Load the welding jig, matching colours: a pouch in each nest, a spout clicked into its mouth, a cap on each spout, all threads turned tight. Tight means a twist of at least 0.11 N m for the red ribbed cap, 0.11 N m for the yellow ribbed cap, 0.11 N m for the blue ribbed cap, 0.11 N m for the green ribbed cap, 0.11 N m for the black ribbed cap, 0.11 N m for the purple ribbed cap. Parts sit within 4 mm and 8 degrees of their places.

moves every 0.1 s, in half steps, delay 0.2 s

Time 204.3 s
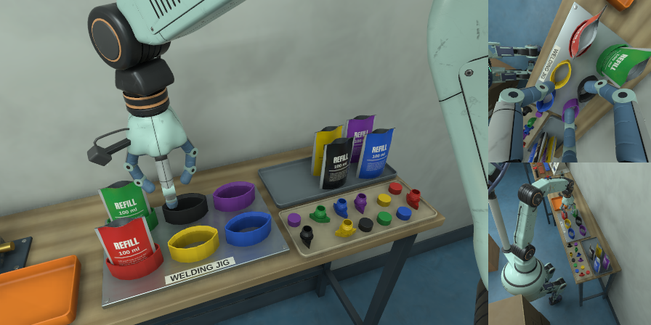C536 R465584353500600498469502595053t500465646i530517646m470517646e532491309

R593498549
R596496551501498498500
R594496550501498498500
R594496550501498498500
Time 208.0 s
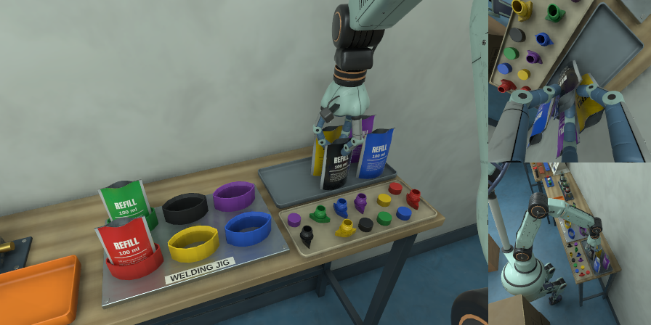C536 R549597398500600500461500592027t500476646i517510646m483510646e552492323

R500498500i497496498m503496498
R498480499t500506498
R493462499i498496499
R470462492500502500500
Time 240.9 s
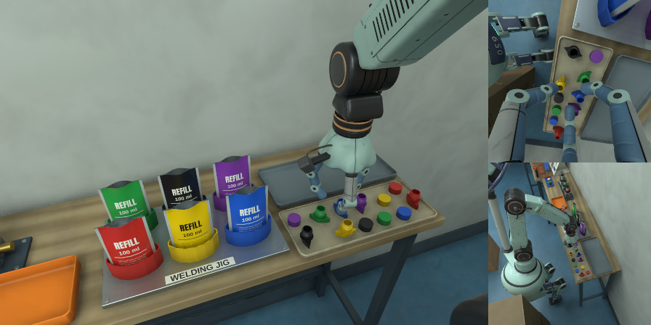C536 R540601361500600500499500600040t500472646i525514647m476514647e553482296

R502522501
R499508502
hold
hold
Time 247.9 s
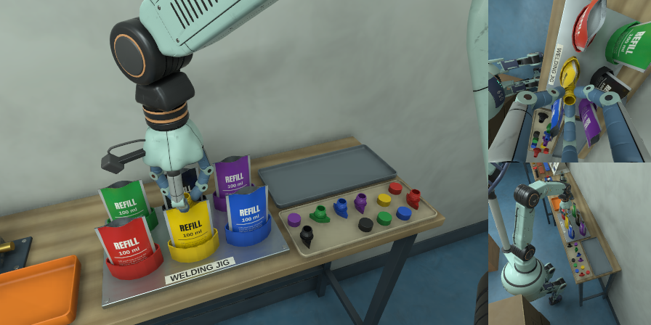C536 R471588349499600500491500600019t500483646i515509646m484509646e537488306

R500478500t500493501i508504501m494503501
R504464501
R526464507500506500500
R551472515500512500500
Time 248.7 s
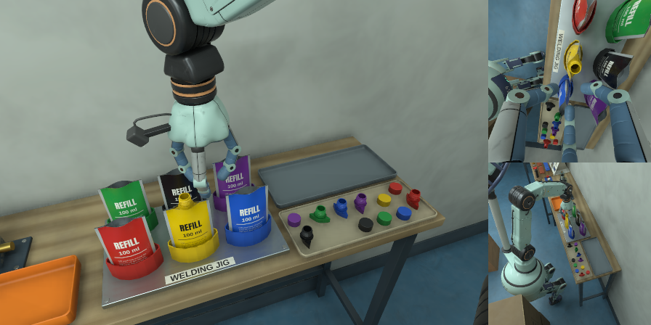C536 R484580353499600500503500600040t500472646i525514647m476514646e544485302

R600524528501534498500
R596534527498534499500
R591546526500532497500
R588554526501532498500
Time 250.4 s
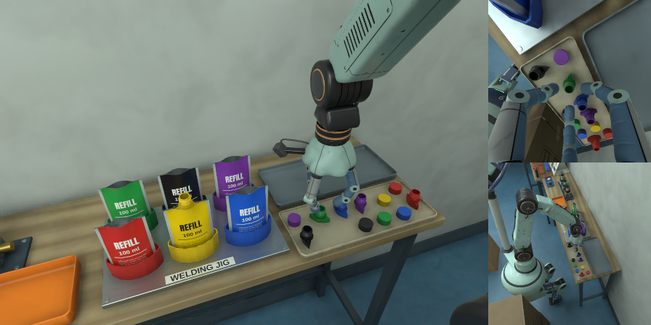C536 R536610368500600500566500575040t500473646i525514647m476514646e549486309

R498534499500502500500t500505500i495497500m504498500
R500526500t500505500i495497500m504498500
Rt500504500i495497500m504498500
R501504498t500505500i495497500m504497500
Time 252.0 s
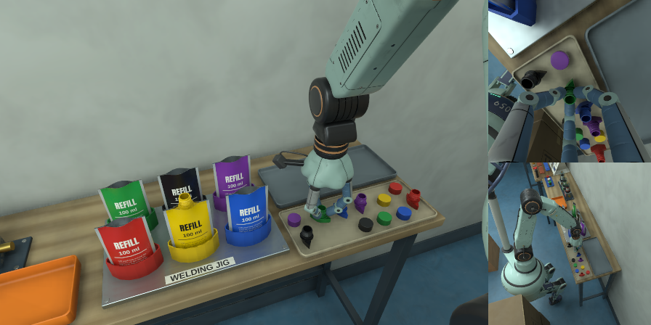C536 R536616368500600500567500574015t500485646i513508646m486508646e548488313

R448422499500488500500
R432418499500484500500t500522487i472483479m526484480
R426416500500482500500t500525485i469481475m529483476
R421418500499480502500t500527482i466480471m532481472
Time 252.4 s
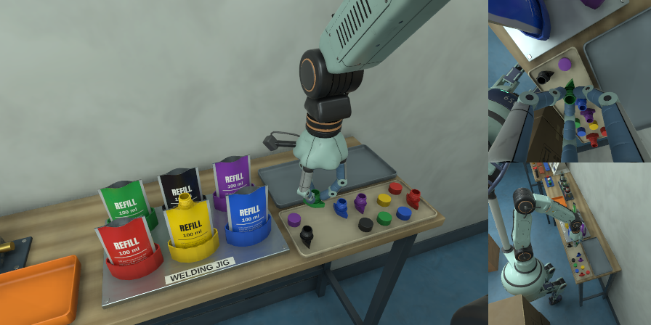C536 R530603368500600500564500577015t500485646i513508646m487508646e550485305

R416428499499480502500t500528481i465479469m533480470
R405448497500480500500m533480471
R393468498500478500500
R388482498499478502500
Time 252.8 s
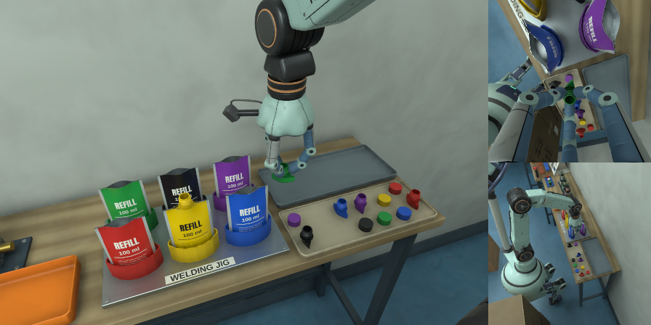C536 R513586367500600501552499585014t500485645i513508646m487508646e550484300

R386492497499480502500
R386496497499480502500
R388496498499480502500
R388496498499480502500
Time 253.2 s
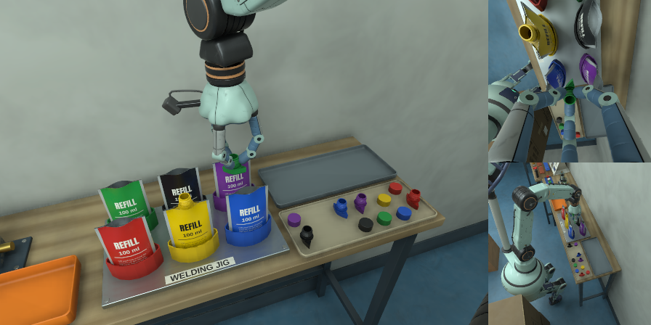C536 R489580367501600500538499593014t500486645i513508646m487508646e543487307

R388498498500480503500
R388498498500480503500
R389496497502478501500
R395496496500478500500
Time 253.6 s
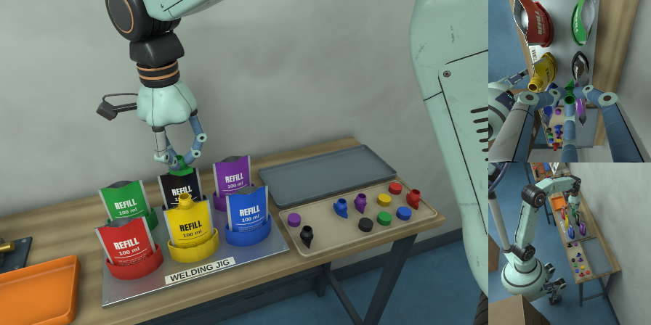C536 R465579366501600500523500597014t500486645i513508646m487508646e529494314

R408500497499480502500
R438510499500486503500
R469518499
R490514499502498501500t500526484i468480473m531482474
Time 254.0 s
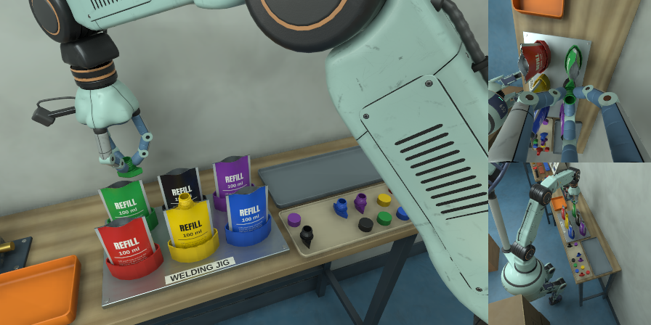C536 R442579365501600500508500600014t500486645i513508646m487508646e514505319

Rt500520489i474483481m525485482
Ri474484481
R502500501499500502500
hold
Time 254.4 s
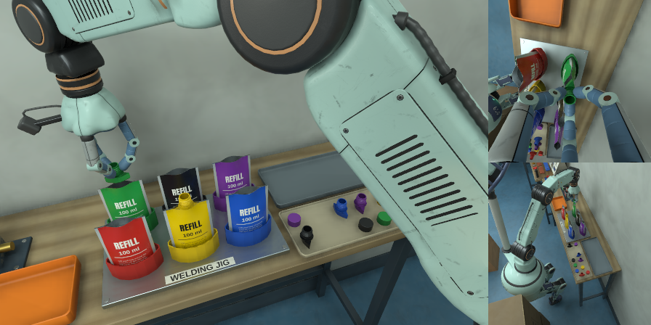C536 R438581365500600500505500600014t500486645i513508646m487508646e510508320

R500500500
hold
hold
hold
R501506498500492500500
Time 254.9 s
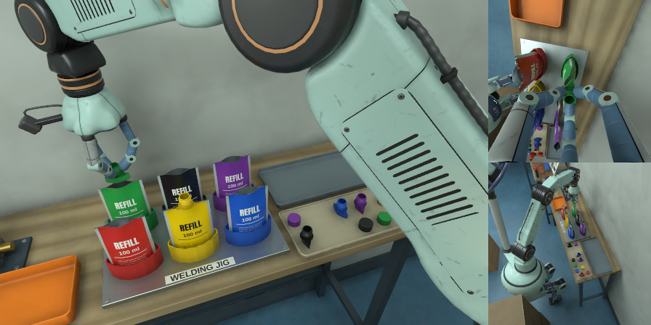C536 R438581365500600500505500600014t500485646i513507646m487508646e511508320

R500514497500488500500
R500520497500492500500
R500524497
R500528500
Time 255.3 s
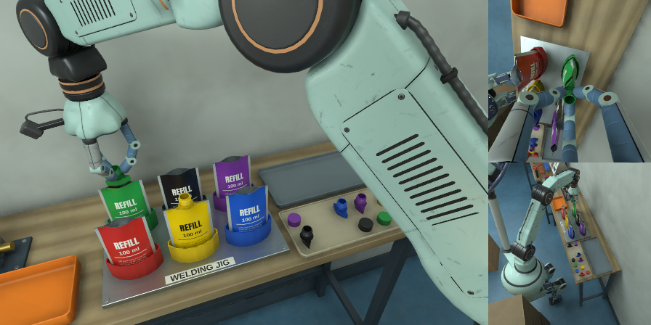C536 R438583365500600500499500600014t500485646i513507646m487508646e511508320

R500534500
R500536500
R500544500t500523486i470483477m528484479
R500544500t500526484i467481474m531482476
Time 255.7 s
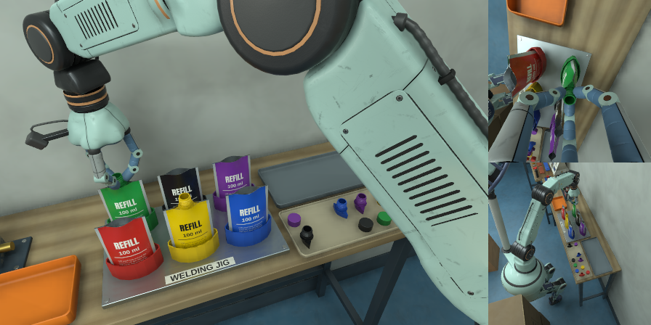C536 R438587365499600500499500600014t500485646i513507646m487508645e510509320

R500540500t500528482i465480470m533481472
R500522500
R500506500
R500502500
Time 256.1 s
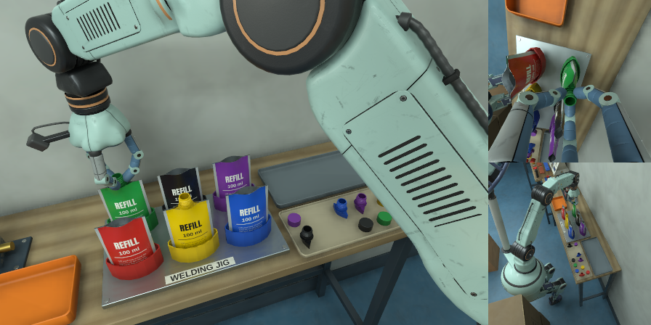C536 R438588365498600501499499600014t500486645i513508645m487508644e510509320

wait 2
Rt500521488i472483480m527484481
R500502500t500508497i489494495m510494495
R500500500t500499500i501500500m499500500
Rt500497500i502501500m498501500
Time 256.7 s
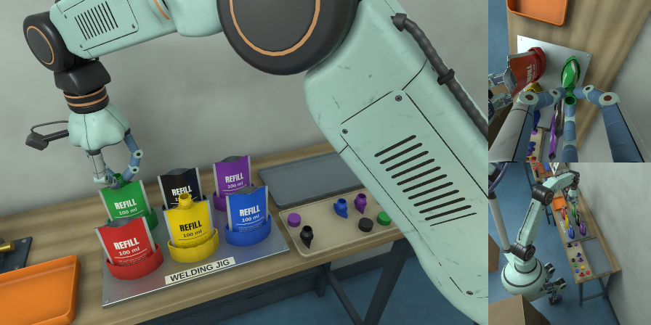C536 R438588365499600500499500600014t500486645i513508646m487508645e510509320

R500500500t500496499i504502499m497502499
R500496500t500489500i510505500m491505500
R500480500t500490501i510506500m490505501
R504464501500498500500i506504500m494503501
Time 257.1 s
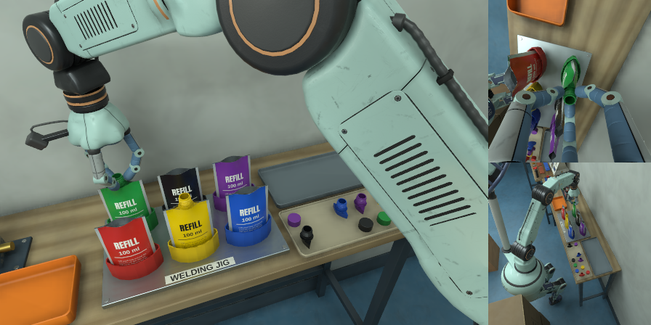C536 R438587365500600500499500600021t500482645i516509646m484510645e510509320

R527458497500492500500i502501501m498501501
R553462493500486500500
R582474491500474500500
R601488490500464500500
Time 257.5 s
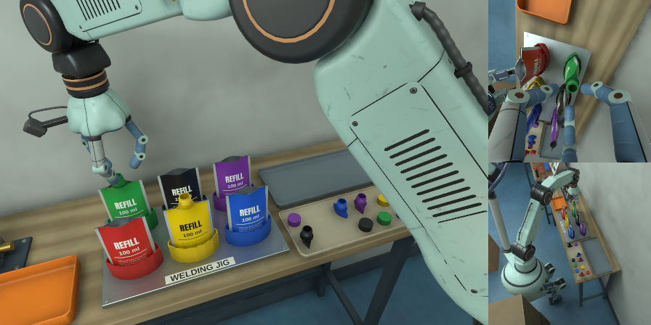C536 R440581365500600500496500600040t500473646i524514646m476514646e513506319

R608498488498458499500
R608502488500458497500
R605504488501460498500
R605504488500458500500
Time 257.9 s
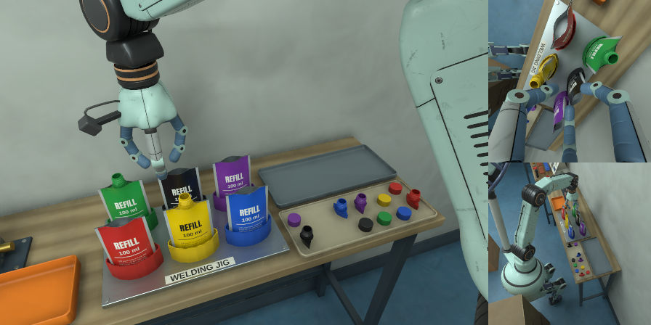C536 R463578362499600500468500595040t500472646i524514647m476514646e528494313

R607504487498458499500
R605506488500458497500
R605508488500458497500
R605514488498458499500
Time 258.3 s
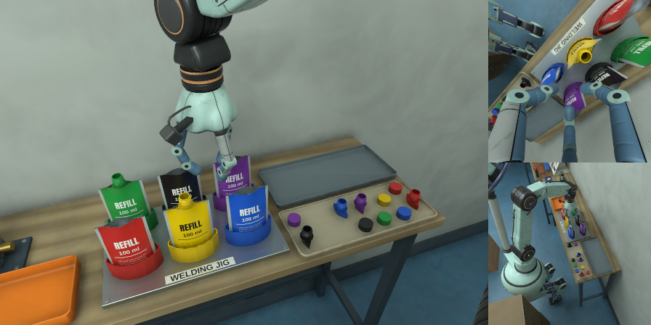C536 R486579359499600500441499580040t500472646i524514647m476514646e543486304

R599530490498460499500
R591548489501458498500
R580566490501458498500
R570578492500458497500
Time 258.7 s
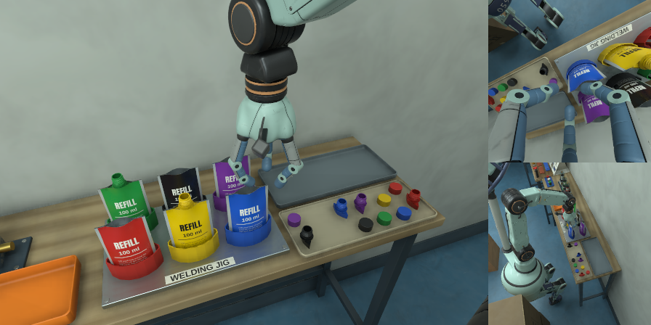C536 R509584357499600500419500558040t500472646i524514647m476514646e553482295

R562582493500458497500
R553580493501460498500
R532564496500474500500
R513548498500488500500
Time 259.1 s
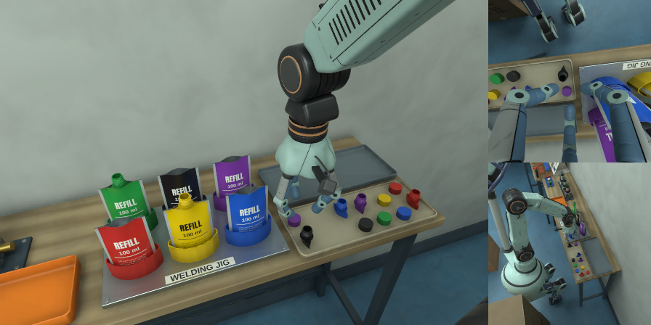C536 R523601355500600500405500530040t500472646i524514647m476514646e553482296

R503526500
R501508498
hold
hold
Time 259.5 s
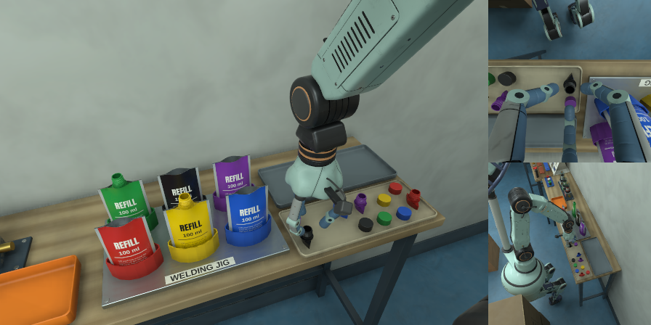C536 R526610355500600500402500521040t500472646i524514647m476514646e550484301

R499500502
hold
hold
hold
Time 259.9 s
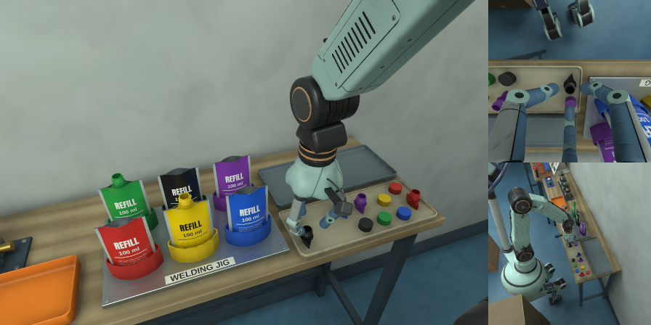C536 R526610355500600500402500522040t500472646i524514647m476514646e550484301

R500516500t500504500i495497500m504498500
R499532502500502500500
R499534502t500504500i495497499m504498500
R500526500t500504500i495497499m504498500
R501514498t500504500i495497500m504498500
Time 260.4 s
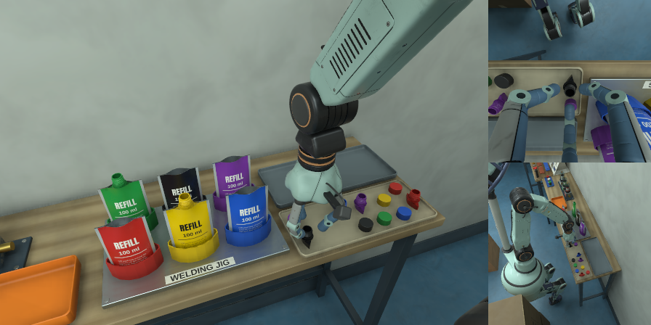C536 R526613355500600500402500522033t500475646i521512647m478513647e549485304

Rt500504500m504497500
Rt500504500i496498500m504497500
Rt500504500i495497500m504497500
Rt500504500m505498500
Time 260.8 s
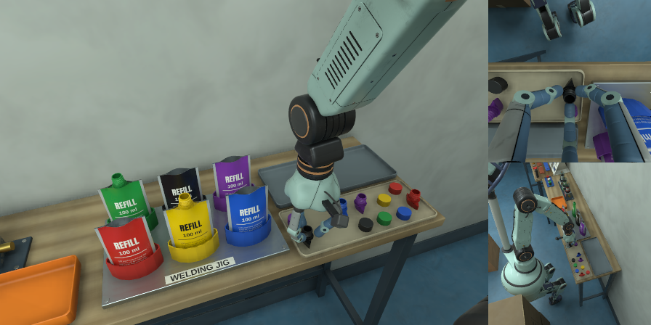C536 R526617355500600500403500522023t500480646i516509647m483510647e548486307

Rt500505498i493496496m507496496
Rt500516491i479488485m522488486
Rt500526483i467481472m533481473
Rt500529481i466480469m535480469
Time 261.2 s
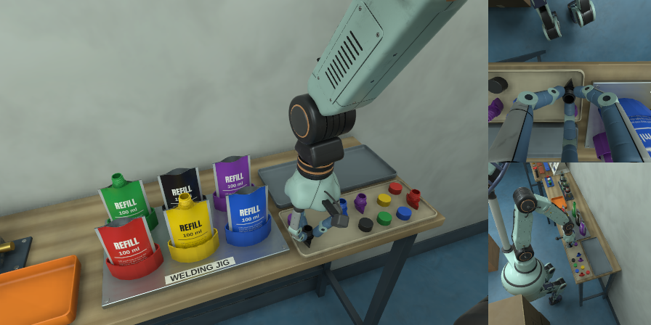C536 R526617355500600500403500522017t500483647i513508647m486508647e548486307

Rt500527482
R499496502
R497474500m534480470
R493448502500504500500
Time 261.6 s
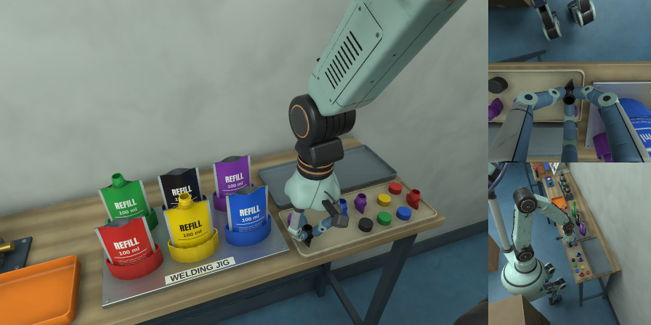C536 R526617355500600500403500522014t500485645i512507646m486508646e548486307

R479424506500516500500
R464408511500530500500
R456402514498542499500
R452400516498550499500
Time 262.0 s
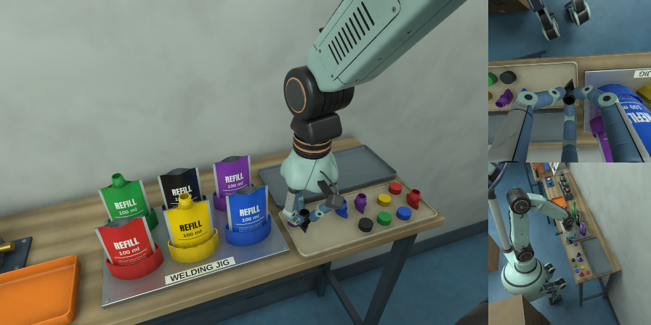C536 R523604356500600500405500530014t500485645i512507646m486508646e551483300

R446406517500552500500
R436412519500554500500
R421436524500554500500
R406466529500554500500
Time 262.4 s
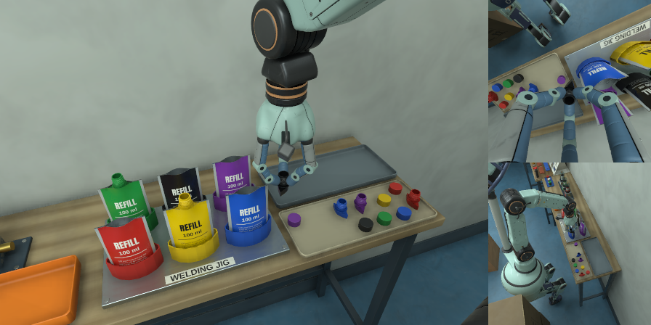C536 R512583359500600500422500563014t500485645i512507646m486508646e554482294

R395490533499554502500
R392502533499554502500
R393508532502552501500
R393510532502552501500
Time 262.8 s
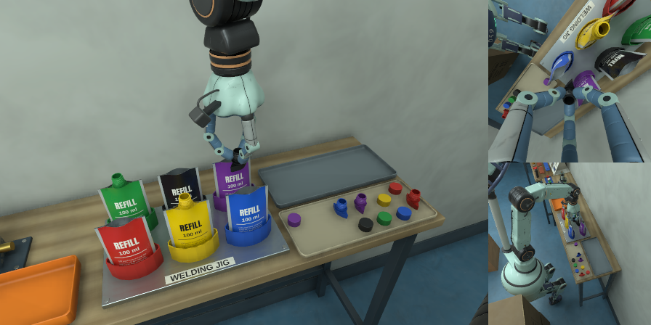C536 R492576365501600500453501588014t500485645i512507646m486508646e547485302

R400512530502552501500
R413514527500550503500
R442518518500536503500
R472522508502520501500
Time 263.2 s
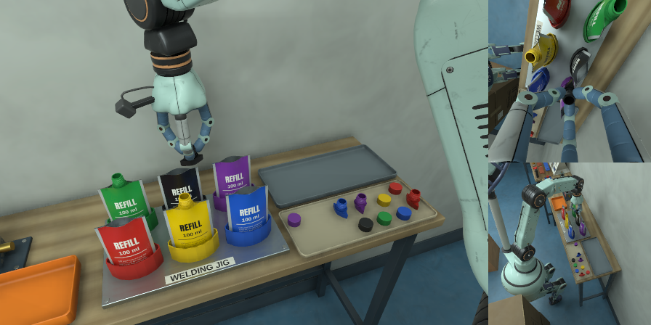C536 R472577371501600500485500599014t500485645i512507646m486508646e533493314

R490516502502510501500
hold
hold
hold
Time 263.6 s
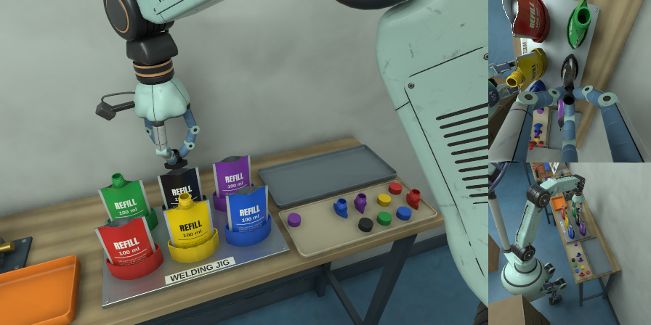C536 R464581374501600500505500600014t500485645i512507646m486508646e526497318

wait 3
R501508498500492500500
R503516497500488500500t500526483i467479470m535481469
R501522498500492500500
R500524500
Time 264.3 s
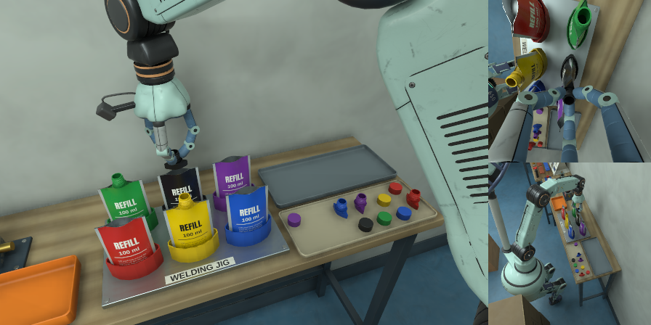C536 R464582374500600500502500600014t500485645i512507646m486508646e527497318

R500530500
R501534498
R500536500
R500544500t500527483i466480471m534480472
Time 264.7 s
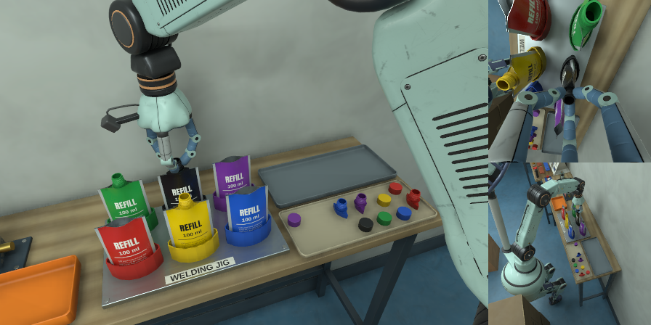C536 R464586373500600500499500600014t500485645i512507646m487508646e526498319

R500544500
R500538500
R500522500
R500504500
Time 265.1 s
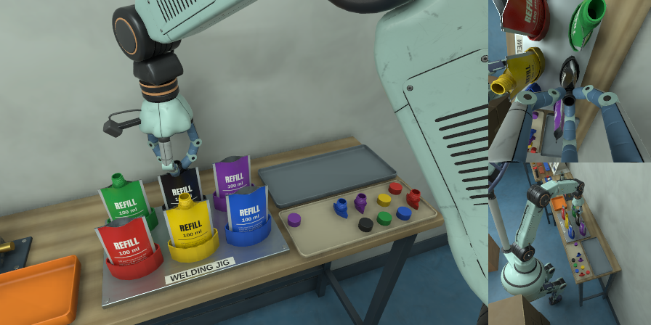C536 R464588373499600501499499600014t500485644i512507645m487508644e525498319

R500502500
hold
hold
R500502500t500515493i481489488m519489488
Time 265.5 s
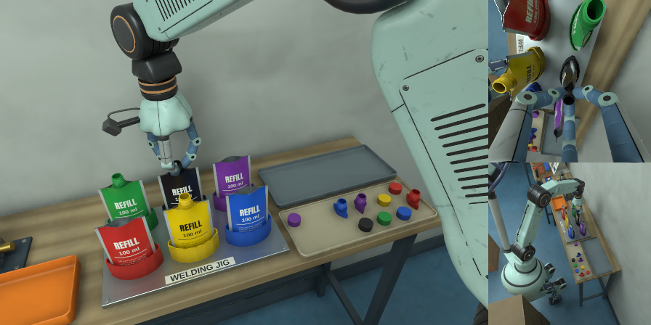C536 R464588373500600500499500600014t500484645i512507645m487507645e526498319

Rt500499500i499500500m501500500
Rt500498500i502501500m498501500
R500500500t500496500i503502500m497502500
Rt500491500i510506500m492505500
R500496500t500489500i511506500m490506500
R501478498t500494501i508504501m493504501
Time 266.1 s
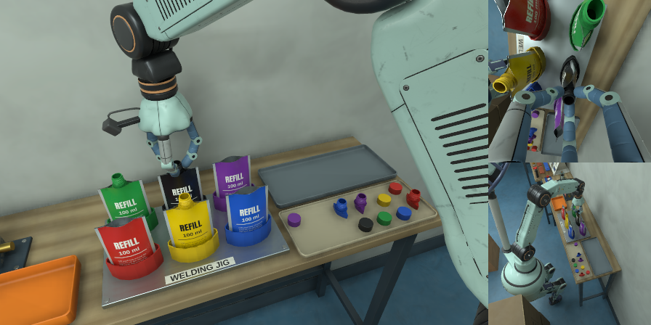C536 R464588373500600500499500600020t500481645i514508646m484509646e526498319

R506462500m497502501
R530460499500508500500
R558468500500518500500
R585488500500534500500
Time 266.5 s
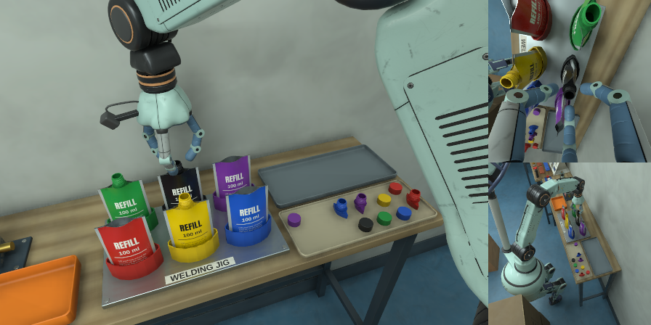C536 R465583373500600500499500600040t500472646i524514646m476514646e527497318

R603506500498546499500
R609516499498550499500
R608522501500550500500
R606528500501550498500
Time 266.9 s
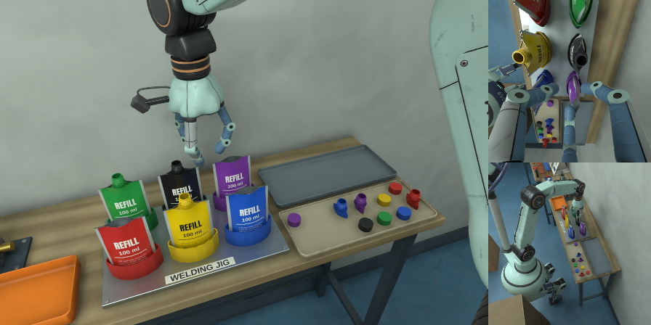C536 R478580373500600500517500598040t500473646i525514647m476514647e537491313

R606532500500552497500
R602536498500550497500
R602540498501550498500
R599542499500550500500
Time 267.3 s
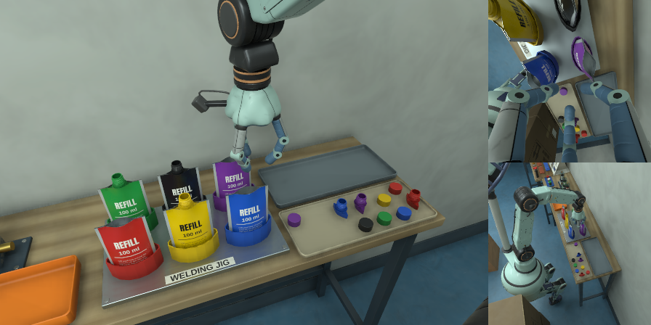C536 R505586373500600500557500582040t500473646i525514647m476514647e546486307

R601544500498550499500
R601544500500550497500
R598544500501550498500
R588542499501548498500
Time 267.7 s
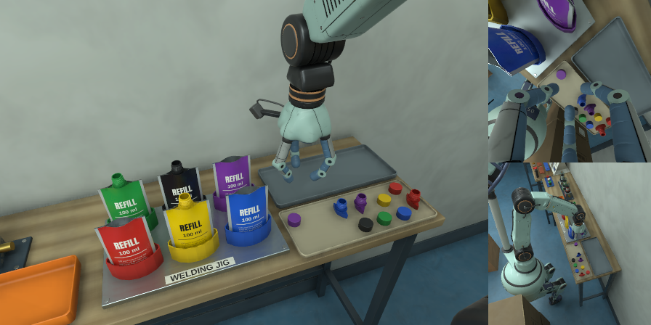C536 R527595373499600500584501555040t500473646i525514647m476514647e550485305

R574540498500544497500
R544538498500530497500
R516536500501514498500
R503524500
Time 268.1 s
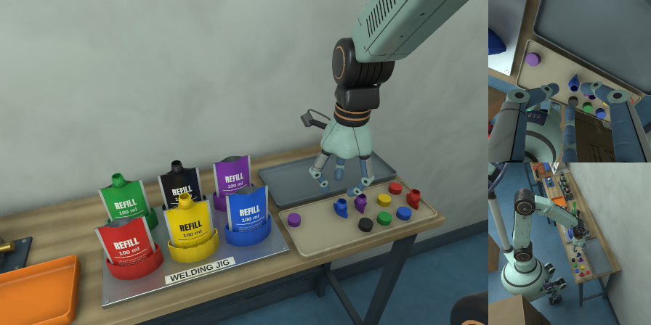C536 R546605373500600500598500522040t500473646i525514647m476514647e552485308

hold
R500500500500500500500
hold
hold
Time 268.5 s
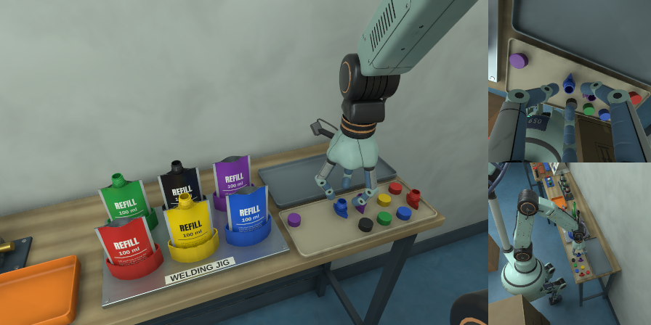C536 R548610373500600500599500515040t500473646i525514647m476514647e551486311

R498518499t500504500i495498500m505497500
R498534499500502500500
R500534500t500504500i495497500m505497500
R500524500t500504501i495497500m505497500
R500514500t500504501i495497500m505497500
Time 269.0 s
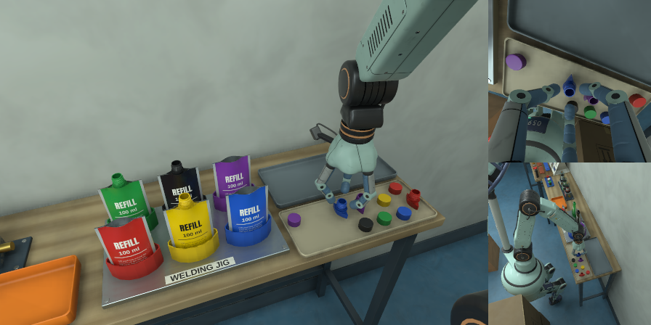C536 R548613373500600500599500515033t500475646i521513647m479512647e551487314

R500504500t500505500i495497500m505497500
Rt500506500i495497500m505497500
Rt500506500i495497500m505497500
Rt500505497i493496496m507496496
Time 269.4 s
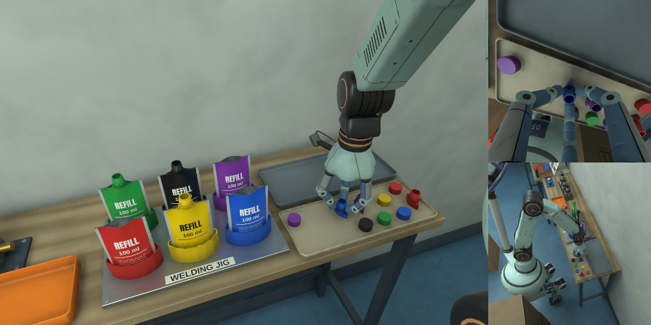C536 R548617373500600500599500514023t500480647i517510647m484509647e551489316

Rt500516490i479488485m521488485
Rt500527482i467481472m533481472
Rt500530481i465480469m535480469
Rt500529481i466480470
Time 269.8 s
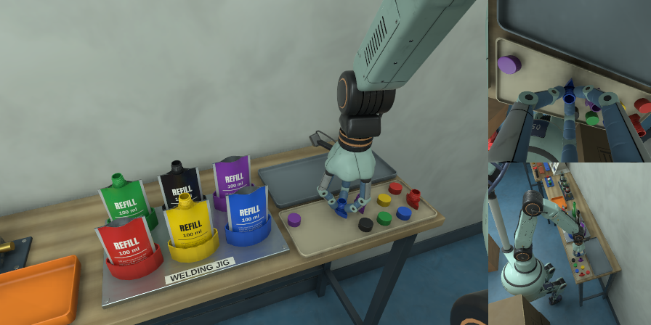C536 R548617373500600500599500514016t500483646i513508646m487507646e551488316

Rt500528482
R500496500
R498480499
R493460499500498500500
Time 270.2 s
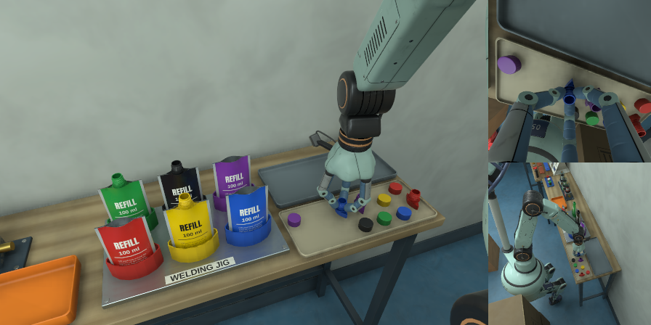C536 R548617373500600500599500514014t500485645i513508646m487507646e551489316

R474444493500486500500
R454438486500470500500
R436436482500454500500
R429434481498444499500
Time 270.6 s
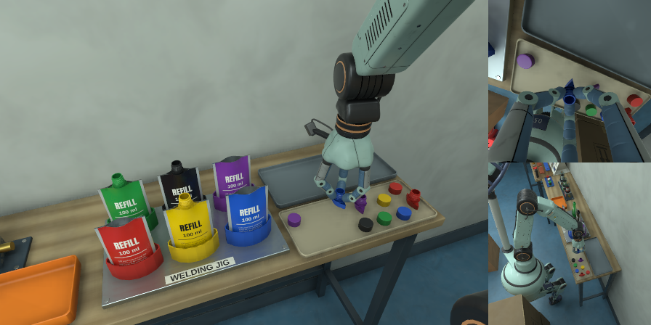C536 R544607371500600500598500522014t500485645i513508646m487507646e551486310

R428432480497438500500
R426432478499436502500
R425434477499436502500
R422438477499438502500
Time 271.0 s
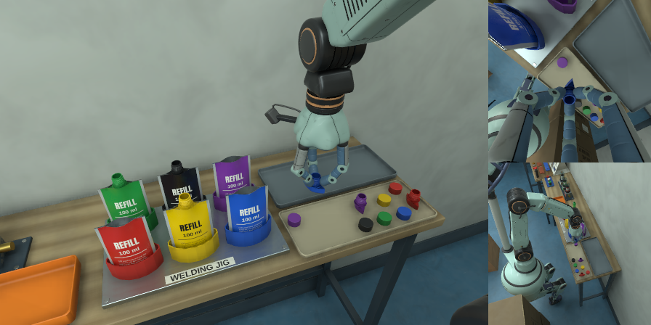C536 R529592367501600500580499561014t500485645i513508646m487507646e552483299

R417446476499436502500
R415458476499436502500
R415478476499436502500
R423500479499440502500
